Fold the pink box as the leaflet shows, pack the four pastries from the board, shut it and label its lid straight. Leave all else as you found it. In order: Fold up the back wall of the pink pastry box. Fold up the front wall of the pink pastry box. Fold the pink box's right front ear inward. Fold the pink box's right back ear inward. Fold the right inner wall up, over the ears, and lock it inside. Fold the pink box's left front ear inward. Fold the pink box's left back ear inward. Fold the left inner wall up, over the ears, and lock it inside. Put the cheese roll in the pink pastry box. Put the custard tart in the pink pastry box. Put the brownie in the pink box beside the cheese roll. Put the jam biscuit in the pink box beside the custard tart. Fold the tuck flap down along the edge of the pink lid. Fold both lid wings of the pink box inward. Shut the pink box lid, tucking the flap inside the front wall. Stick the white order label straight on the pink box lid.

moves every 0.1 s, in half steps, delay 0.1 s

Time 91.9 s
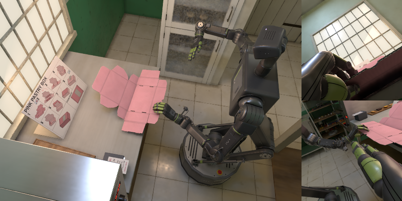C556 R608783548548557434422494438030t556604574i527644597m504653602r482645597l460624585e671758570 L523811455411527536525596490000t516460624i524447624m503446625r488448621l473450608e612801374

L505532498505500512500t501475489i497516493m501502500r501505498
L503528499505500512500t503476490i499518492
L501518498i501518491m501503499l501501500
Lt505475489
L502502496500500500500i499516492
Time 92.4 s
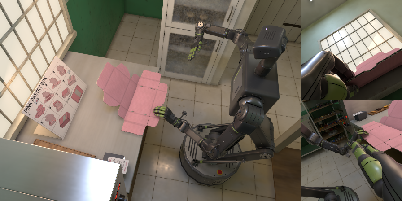C556 R608783548548557434422494438030t556604574i527644597m504653602r482645597l460624585e671758570 L524817455409517537516599494000t514460624i520448624m504446626r488447621l473450608e609801378

hold
Li498515493l499501500
Lt500474488i493510496l499501500
L504500500499498497500i494512494m500503498r501505497l501500500
L511500501499494497500i498516492l503500500
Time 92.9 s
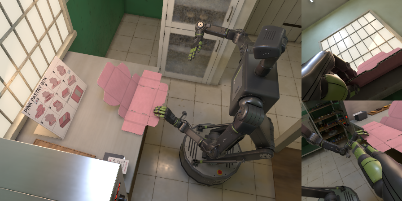C556 R608783548548557434422494438030t556604574i527644597m504653602r482645597l460624585e671758570 L524817455409517537516599494000t515460624i521447625m504446626r488447622l471450608e610801378

L517500502500494500500
L518500500500494500500t503476490m500503499r500505498
L513500500501494498500t502488496i502508497m500501500r500502499l500501500
Lt501500500i503501500m500499500r500499500l499500500
Lt501502500i502498500m500497500r500497500l499498500
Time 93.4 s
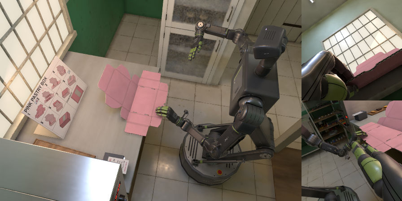C556 R608783548548557434422494438030t556604574i527644597m504653602r482645597l460624585e671758570 L528817455407517532517598494000t513460624i519447624m504446626r488447621l474450609e613803379

Lt501504500i501495500m500495500r500496500l500499499
Lt501512499i501487500m500489500r500492500l499486501
Lt501514500i501482500m500488500r500487500l499481501
Li501489501l499485501
Lt500505500i500497501r500492501l500491500
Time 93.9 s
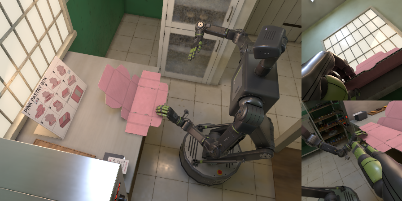C556 R608783548548557434422494438030t556604574i527644597m504653602r482645597l460624585e671758570 L528818455407518532517598494026t515473624i521431625m504433625r488435621l472434609e613803379

Lt500501500
Lr500499500l500498500
L515496492t500503500i500498500m500497500r500497500l500497500
L536496482t500501500i500499500m500499500r500499500l500499500
L548500475t500505500i500495500m500495500r500495500l500495500
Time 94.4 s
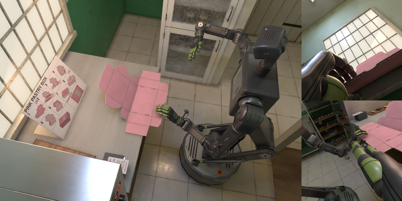C556 R608783548548557434422494438030t556604574i527644597m504653602r482645597l460624585e671758570 L530817454407518532517598494032t515477624i521430626m504429625r488429622l472427609e616803377

L551498474t500501500i500499500m500499500r500499500l500499500e538500470
L549498473t500506500i500494500m501495500r500494500l500494500e540500471
L549498473t500501500i500499500m501499500r500499500l500499500
L549500473t500506500i500494500m500494500r500494500l500494500
L551500474t500501500i500499500m500499500r500499500l500499500
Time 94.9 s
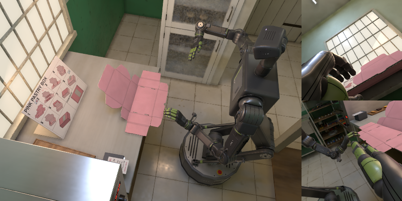C556 R608783548548557434422494438030t556604574i527644597m504653602r482645597l460624585e671758570 L544817447407518532517598494041t515481624i521425626m504425626r488425622l472422610e626802368

L551498474t500507500i500494500m500494500r500494500l500494500
L549498473
L535500480r500496500
L515498492
hold
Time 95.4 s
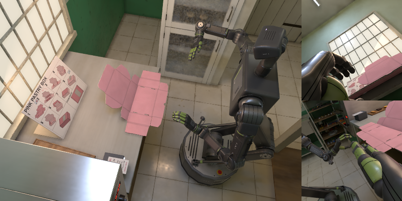C556 R608782547548557434422494438030t556604574i527644597m504653602r482645597l460624585e671758570 L556817442407518532517598494054t514488624i521419626m504419626r487418622l472416610e631800362

L498500499
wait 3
L498500499
hold
hold
L497496496498500499500
L490478484488498492500
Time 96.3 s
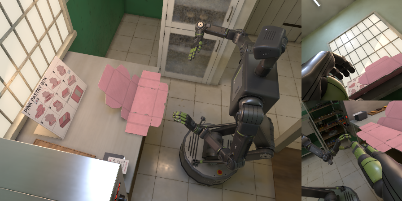C556 R608783548548557434422494438030t556604574i527644597m504653602r482645597l460624585e671758570 L556817442407518532517598494055t514488624i521419626m504419626r487418622l472416610e631800361

L482458473478496482500
L482448469472496479500
L482446469471496478500e536476460
L480450469472496477500e540482475
L477454470471496478500i500499500m500499500r500499500l500499500
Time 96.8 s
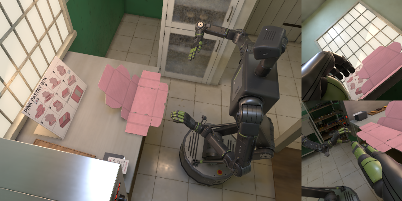C556 R608782547548557434422494438030t556604574i527644597m504653602r482645597l460624585e671758570 L551806434411540522534590473055t514488624i521419626m504419626r487418622l472416610e639794350

L475460474472496479500
L472466475472496479500t501501500i500498500m500498500r500498500l500499500
L472472477472498479500r500499500
L471478478471498478500t500502500i500498500m500498500r500498500l500499500
L469484477471496478500r500499500
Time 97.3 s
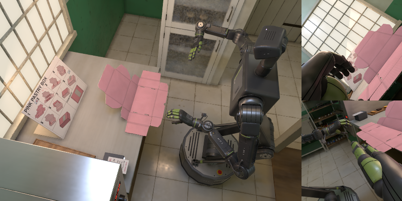C556 R608782548548557434422494438030t556604574i527644597m504653602r482645597l460624585e671758570 L544797427421561506552572453057t515489624i521417626m504417626r487416622l472414610e632791346

L468490479471496478500t500502500i500498500m500498500r500498500l500498500
L468492479472498477500
L469494482472498477500t500502500i500498500m500498500r500498500l500498500
L467496481471496478500
L467498481471496478500t500502500i500498500m500498500r500498500l500499500
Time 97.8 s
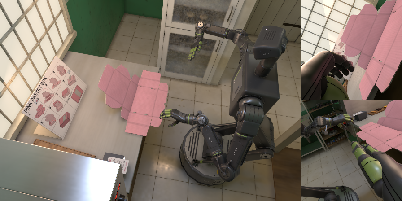C556 R608783548548557434422494438030t556604574i527644597m504653602r482645597l460624585e671758570 L536795421435575485565544438062t515492624i521414626m504414626r487414622l472411609e610787345

L466496483472496477500t500502500
L464496482472496477500t500502500i500498500m500498500r500498500l500498499
L464496482473498477500t500502500
L469498482474498480500
L483498489484498487500
